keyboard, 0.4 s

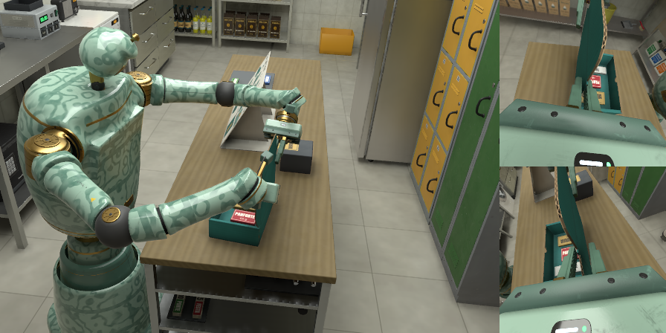R 60 686 998, 22 58 79, 96 -1 -26, 24. L 101 686 1172, -26 57 -78, -95 0 32, 6. Base. Camera 858, 2 52 85, 100 -4 0

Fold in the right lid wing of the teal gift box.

R> a8 r21 s29 e1 z21
